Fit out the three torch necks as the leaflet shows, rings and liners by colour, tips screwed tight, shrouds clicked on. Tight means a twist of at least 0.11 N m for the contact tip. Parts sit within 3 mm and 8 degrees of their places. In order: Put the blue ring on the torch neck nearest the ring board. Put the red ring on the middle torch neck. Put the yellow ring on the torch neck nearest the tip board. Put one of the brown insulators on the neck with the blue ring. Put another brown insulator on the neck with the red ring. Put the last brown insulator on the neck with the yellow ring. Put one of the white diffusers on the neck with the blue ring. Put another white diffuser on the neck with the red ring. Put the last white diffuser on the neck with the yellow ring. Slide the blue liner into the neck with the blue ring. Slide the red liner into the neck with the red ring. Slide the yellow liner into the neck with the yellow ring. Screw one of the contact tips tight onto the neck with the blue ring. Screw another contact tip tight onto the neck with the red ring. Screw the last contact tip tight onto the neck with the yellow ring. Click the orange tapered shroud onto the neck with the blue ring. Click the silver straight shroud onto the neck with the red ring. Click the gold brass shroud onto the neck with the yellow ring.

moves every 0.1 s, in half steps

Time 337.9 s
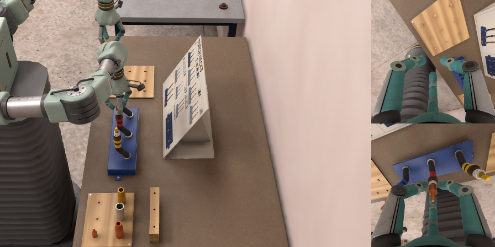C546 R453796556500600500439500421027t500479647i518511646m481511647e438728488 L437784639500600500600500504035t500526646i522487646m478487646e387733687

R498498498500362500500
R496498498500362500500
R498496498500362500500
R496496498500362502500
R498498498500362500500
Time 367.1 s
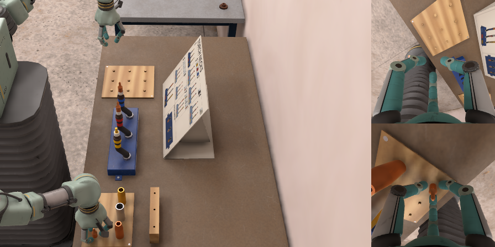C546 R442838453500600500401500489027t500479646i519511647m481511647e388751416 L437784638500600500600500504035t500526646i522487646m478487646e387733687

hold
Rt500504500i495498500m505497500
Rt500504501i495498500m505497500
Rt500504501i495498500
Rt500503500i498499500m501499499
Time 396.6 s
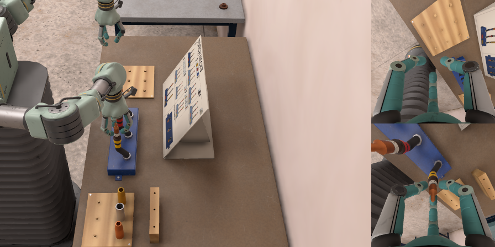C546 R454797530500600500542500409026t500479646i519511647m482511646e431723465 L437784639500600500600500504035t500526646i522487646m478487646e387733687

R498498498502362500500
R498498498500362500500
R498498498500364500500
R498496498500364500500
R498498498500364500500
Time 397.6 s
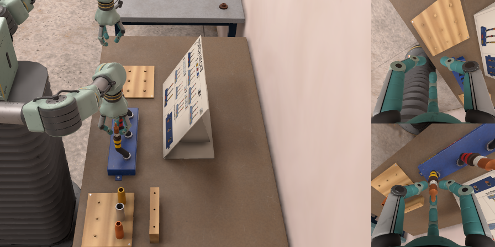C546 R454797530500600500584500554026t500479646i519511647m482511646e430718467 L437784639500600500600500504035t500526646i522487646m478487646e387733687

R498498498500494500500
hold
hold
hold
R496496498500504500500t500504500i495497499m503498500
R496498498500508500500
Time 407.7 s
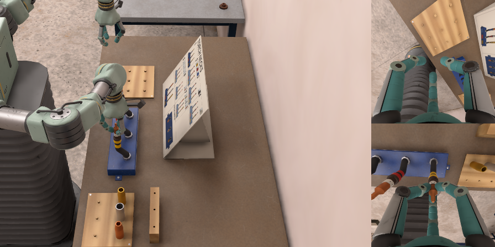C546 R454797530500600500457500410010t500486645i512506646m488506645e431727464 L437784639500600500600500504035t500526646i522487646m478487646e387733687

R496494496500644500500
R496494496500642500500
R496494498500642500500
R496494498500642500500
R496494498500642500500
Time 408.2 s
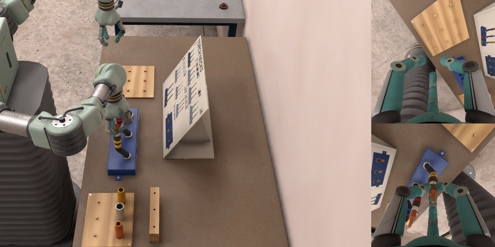C546 R454797530500600500400500501010t500487645i512506646m488506645e432732463 L437784639500600500600500504035t500526646i522487646m478487646e387733687

R496494498500642500500
R496494496500638500500
R496494498500614500500
R496494498500588500500
R496494498500568500500
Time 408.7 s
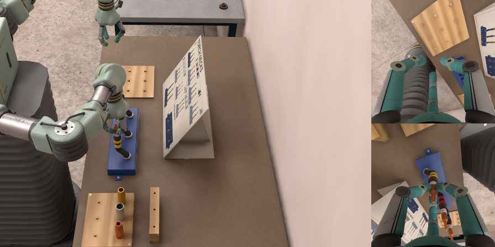C546 R454798530500600500435500576010t500487645i512506646m488507645e432737462 L437784639500600500600500504035t500526646i522487646m478487646e387733687

R496494498500560500500
R496494498500558500500
R496494498500556500500
R496494498500556500500
R498494498500556500500i474491483m522485484
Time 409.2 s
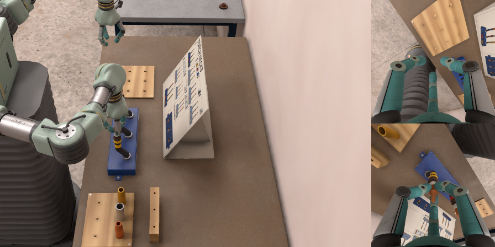C546 R454798530500600500471500596010t500488645i513504646m490509645e433740463 L437784639500600500600500504035t500526646i522487646m478487646e387733687

R498494498500556500500
R498494498500556500500t500517490i473492483m520483484
R498494498500556500500
R498494498500558500500
R498494498500558500500i473494483m520482484
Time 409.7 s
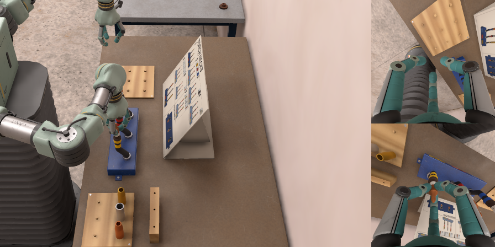C546 R454797530500600500512500599010t500488645i513504646m490509645e433743463 L437784639500600500600500504035t500526646i522487646m478487646e387733687

R498494498500556500500
R498494498500556500500
R498494498500554500500
R498494498500538498500i472495483m519481484
hold
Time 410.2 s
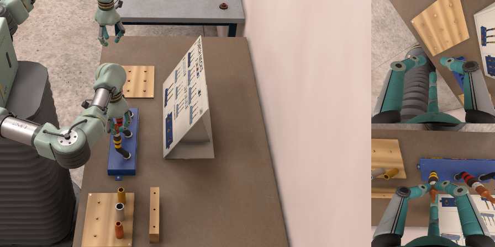C546 R454797530500600500546500589010t500488645i513504646m490509645e433745463 L437784639500600500600500504035t500526646i522487646m478487646e387733687

R498494498500508500500
Ri471496483m519479484
R498498498500500500500
Ri471497482m518479483
hold
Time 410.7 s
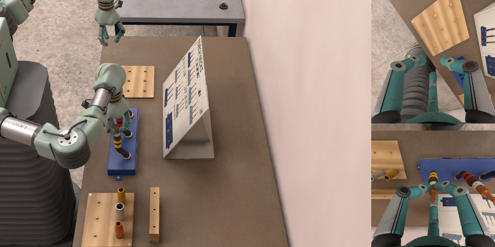C546 R454798530500600500547500588010t500488645i512504645m489509645e433746463 L437784639500600500600500504035t500526646i522487646m478487646e387733687

hold
Ri471498483m519479483
Rt501514492i475498486m517482486
R498496498t500506497i490498495m507492495
Rt500499500i501500500m499500500
R498494498t500498500i501501500m498501500
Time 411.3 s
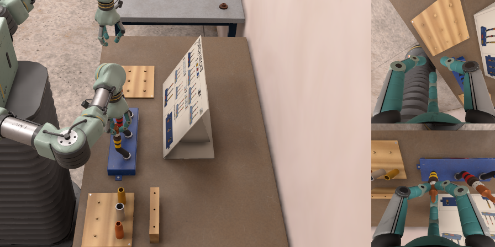C546 R454797530500600500547500588013t500486645i514504646m488510646e433745463 L437784639500600500600500504035t500526646i522487646m478487646e387733687

R498492498t500497500i502502500m497501500
R498482498t500497500i502503500m497501500
R498468498t500490501i508507500m492504501
R498448494i508507500m492503501
R498430490500498500500t500493501
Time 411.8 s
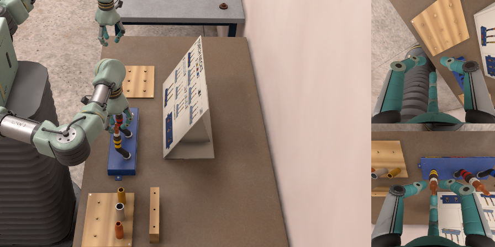C546 R454792530500600500547500588032t500476646i522511646m480513647e433742463 L437784639500600500600500504035t500526646i522487646m478487646e387733687

R499434472500480500500t500497500i503503500m496501500
R502450450500458500500t500498500m498500500
R505478420500436500500
R508500396500422500500m499500500
R508522384500416500500
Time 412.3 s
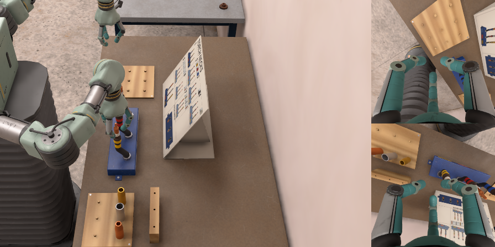C546 R455785516500600500512500599037t500474646i523513646m477513647e428735454 L437784639500600500600500504035t500526646i522487646m478487646e387733687

R509538378500416500500
R511550380500416500500
R510558382500414500500
R510562384500414500500
R508562382500414500500
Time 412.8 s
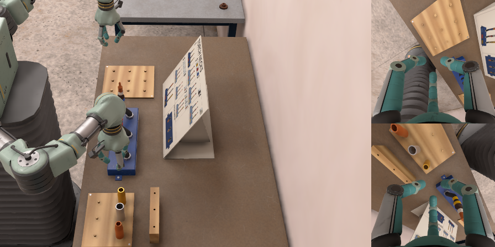C546 R458797491500600500452500588037t500474646i523513646m477513647e416737437 L437784638500600500600500504035t500526646i522487646m478487646e387733687

R508562382500414500500
R508562382500414498500
R510562384500414498500
R510562384498414498500
R510558392498414500500
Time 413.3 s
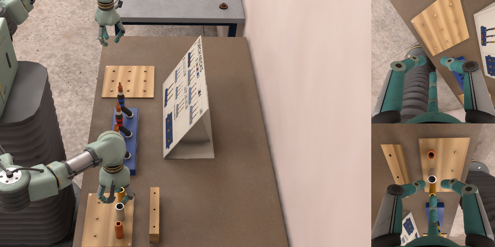C546 R461810467500600501410500543037t500474646i523513646m477513647e404742426 L437784638500600500600500504035t500526646i522487646m478487646e387733687

R508552402498416500500
R505546424500424500500
R502542450500438498500
R501528474500458498500
R498514490
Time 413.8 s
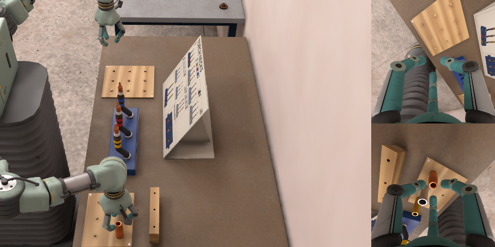C546 R462820454500600501400500498037t500474646i523513646m477513647e400745423 L437784638500600500600500504035t500526646i522487646m478487646e387733687

hold
R498498500
hold
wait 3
R498496504
hold
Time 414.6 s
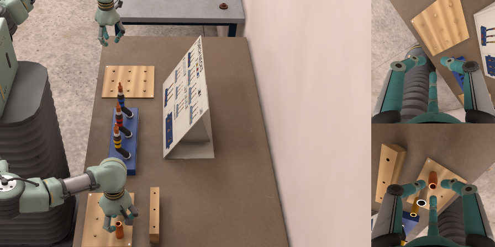C546 R462820454500600500400500496037t500474646i523513646m477513647e400745423 L437784638500600500600500504035t500526646i522487646m478487646e387733687

hold
hold
R498510500
R498526500
R498542500
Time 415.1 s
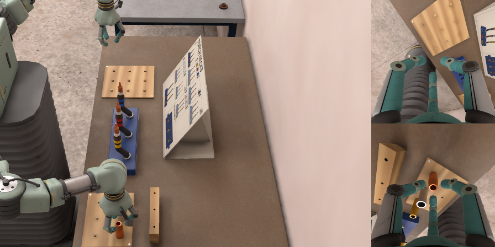C546 R462822454500600500400500496037t500474646i523513646m477513647e400746423 L437784638500600500600500504035t500526646i522487646m478487646e387733687

R498548500
R498548500
R498542500
R498526500
hold
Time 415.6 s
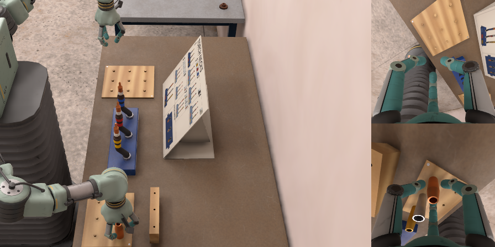C546 R462831454500600500400500496037t500474646i523513646m477513647e401751424 L437784638500600500600500504035t500526646i522487646m478487646e387733687

hold
hold
R498498502t500503500i497499500m504498500
Rt500509500i491495500m504497500
Rt500504500m504497500
R498498500t500504500i496498500m505497500
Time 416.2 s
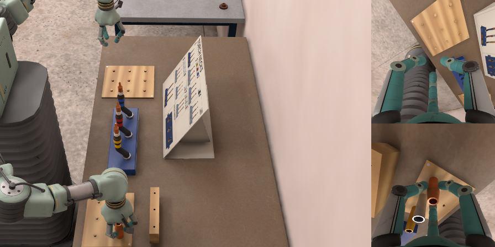C546 R462832454500600500400500496025t500479646i517510647m481511647e401751424 L437784638500600500600500504035t500526646i522487646m478487646e387733687

Rt500503500i501501500m505497500
Rt500504499i495497498m505497498
Rt500507497i490494495m509495495
Rt500506497
Rt500507497i489494495m510495495
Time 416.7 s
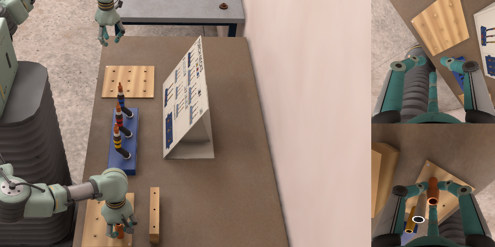C546 R462832454500600500400500496022t500481646i516509646m483510646e401751424 L437784638500600500600500504035t500526646i522487646m478487646e387733687

R498494500t500509496i487493494m513493494
R498478500m513493493
R498458502
R498432504
R498416512
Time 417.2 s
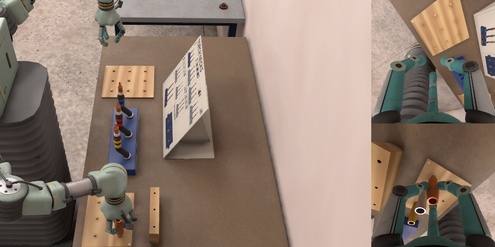C546 R462825454500600500400500496022t500481646i516508646m483510646e401749423 L437784638500600500600500504035t500526646i522487646m478487646e387733687

R495408532t500511495i485493492m514492492e508454506
R494410558t500513494i483492491m516491491
R491408582t500514493i482492490m517490490
R490406594
R490402600
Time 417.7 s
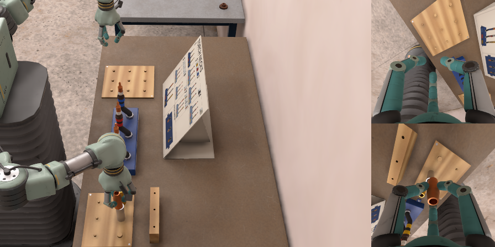C546 R461808466500600500400500496021t500482646i516509646m483510646e403739426 L437784638500600500600500504035t500526646i522487646m478487646e387733687

R490402602t500513494i482491490
R490402604
R490400604
R490400602
R488402602
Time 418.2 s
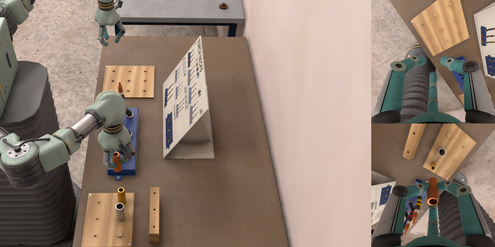C546 R460788488500600500400500496021t500482646i516508646m483510646e412729435 L437784638500600500600500504035t500526646i522487646m478487646e387733687

R488404604
R488410608i481493490
R490424616
R489442624
R487464632
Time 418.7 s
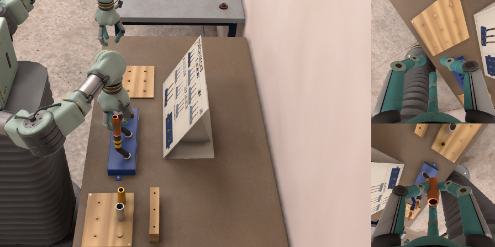C546 R458770514500600500400500496021t500482645i515509646m482510646e421718451 L437784639500600500600500504035t500526646i522487646m478487646e387733687

R487480636
R487492638
R487496638
R487496638
R487496638
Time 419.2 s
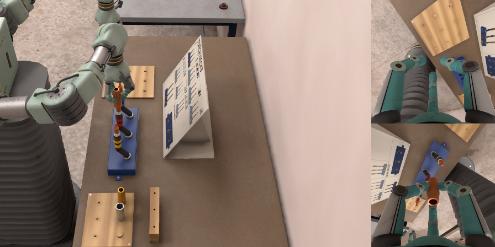C546 R456768543500600500400500496021t500482645i515509646m482510646e431715474 L437784639500600500600500504035t500526646i522487646m478487646e387733687

R485496638
R485496638
R487496636
R487498632m519491490
R488506614
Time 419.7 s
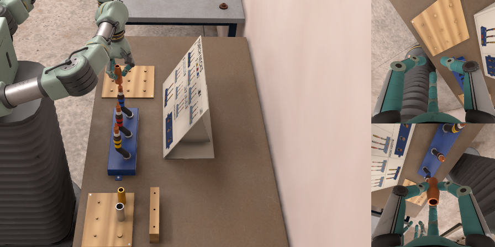C546 R453768572500600500400500496021t500483645i515509646m483510646e435715502 L437784639500600500600500504035t500526646i522487646m478487646e387732687

R489520590
R494546556
R495568528
R498572510
R496562502
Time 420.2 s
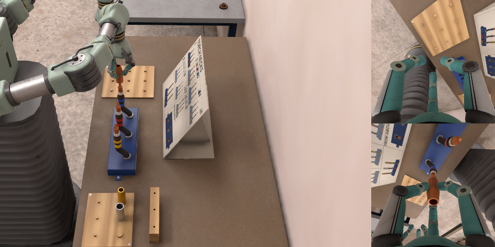C546 R453780583500600500400500496021t500483645i515509646m483510646e436721514 L437784639500600500600500504035t500526646i522487646m478487646e387732687

R498538500
hold
R496502498500498500500
hold
hold
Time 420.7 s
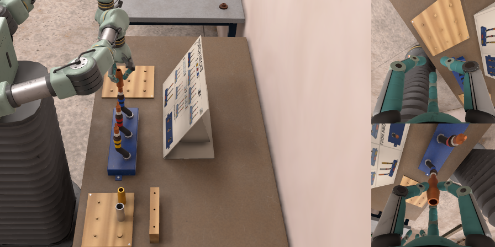C546 R452783583500600500400500496021t500483645i515509646m483510646e437725514 L437784639500600500600500504035t500526646i522487646m478487646e387732687

hold
hold
R498498496
R498498494
Rt500512494i481493489
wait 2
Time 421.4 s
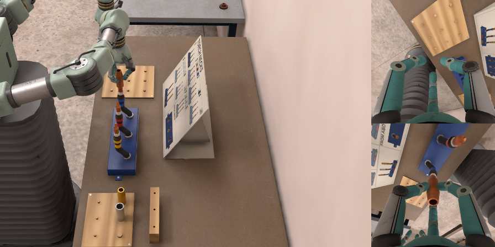C546 R452783582500600500400500496021t500483645i515509646m483510646e437725513 L437784639500600500600500504035t500526646i522487646m478487646e387732687

hold
R498498498
R498504498
R498508496502500502500
R496512496
R496510496
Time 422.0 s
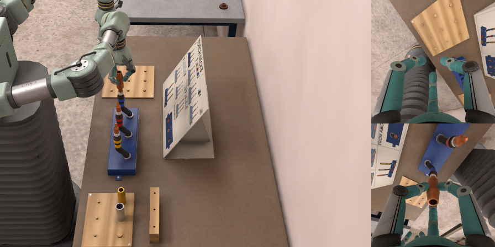C546 R452785582499600501400499496021t500483645i515509646m483510646e437726513 L437784639500600500600500504035t500526646i522487646m478487646e387732687

R496512498
R498512498500502500500
R498512498500506500500
R498510498500512500500
R498508498500528500500
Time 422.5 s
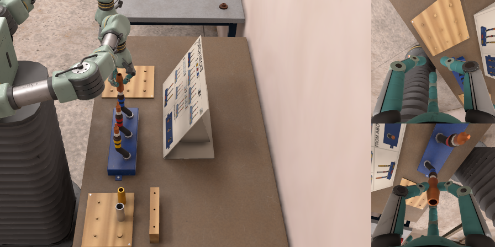C546 R453788582499600501400499500021t500483645i515509646m483510646e438728513 L437784639500600500600500504035t500526646i522487646m478487646e387732687

R496508498500544500500
R496506498500564500500
R496506498500580500500
R496504496500590500500
R496504496500592500500e504528498
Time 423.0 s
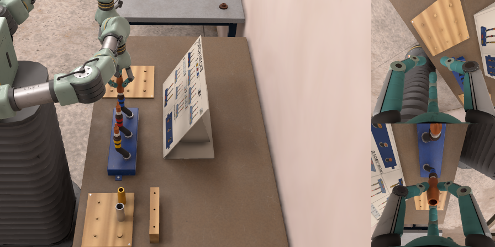C546 R452790582499600501410499543021t500483645i515509646m483510646e438731512 L437784639500600500600500504035t500526646i522487646m478487646e387732687

R496502498500590500500
R496504498500582500500
R498504498500558500500
R498508498500528500500
R498508498500490500500
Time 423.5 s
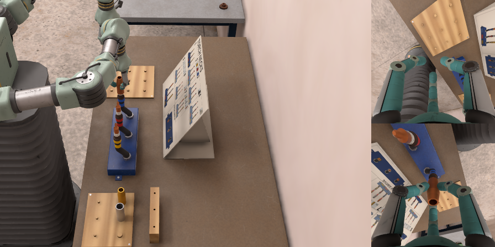C546 R452792582500600501442499582021t500483645i515509646m483510646e439736512 L437784639500600500600500504035t500526646i522487646m478487646e387732687

R498506498500458498500
R498506498500432498500
R498504498500416500500
R498502498500410500500
R498502498500410500500
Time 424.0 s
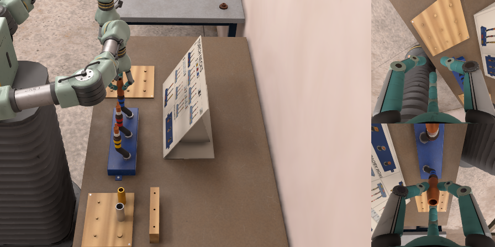C546 R452794582499600501412499548021t500483645i515509645m483510646e439734512 L437784639500600500600500504035t500526646i522487646m478487646e387732687

R498504498500418500500i481494490m519492490
R498504498500426500500
R498506498502444500500
R498508498502460500500
R498510498500478500500
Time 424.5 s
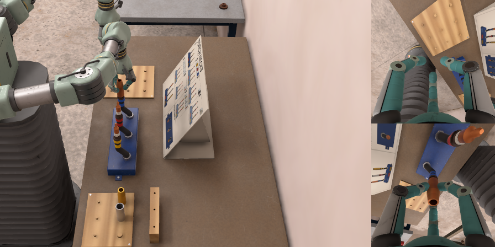C546 R452795582499600501400499501021t500483645i515510646m483511646e438733513 L437784639500600500600500504035t500526646i522487646m478487646e387732687

R498510498
R496508498500496500500
R496510498
R496514498
R498516498
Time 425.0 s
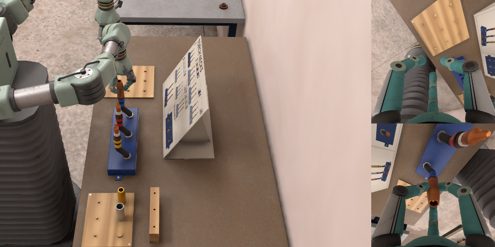C546 R452797582499600501400499496020t500483645i514510645m483511646e438733513 L437784639500600500600500504035t500526646i522487646m478487646e387732687

R498516498
hold
R496510498
R496504498
R496500498
R496496498
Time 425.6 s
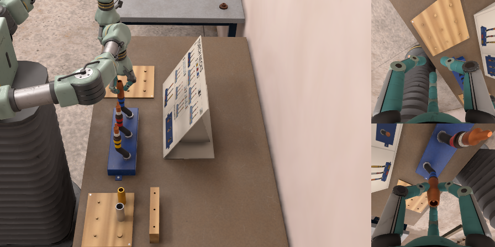C546 R453797582499600501400499496021t500484645i515511645m483511646e438733513 L437784639500600500600500504035t500526646i522487646m478487646e387733687

R496492498
R496488498t500510495i481491490
R496488498
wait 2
R496496498
hold
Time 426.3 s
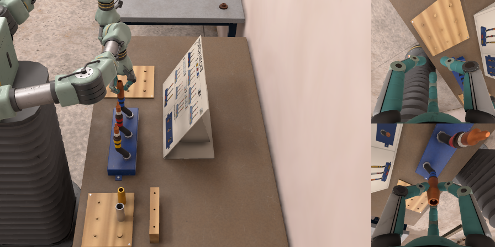C546 R453796582499600501400499496021t500483645i515510646m483511646e438733513 L437784639500600500600500504035t500526646i522487646m478487646e387732687

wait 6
R498496498t500508497i485494493m515493493
Rt500503499i495498498m505498498
Rt500499500i501500500m499500500
Rt500498500i502501500m498501500
Rt500497500i502502500m497502500
Rt500496500i503502500m497502500
hold
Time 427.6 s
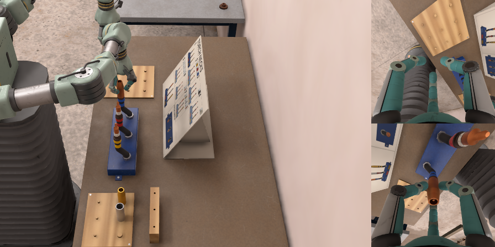C546 R453796582499600501400499496028t500479646i518512646m479513646e438733513 L437784639500600500600500504035t500526646i522487646m478487646e387732687

Rt500497500i503502500
Rt500497500i503501500m499500500
Rt500497501
R496496498i502500500
R496478498
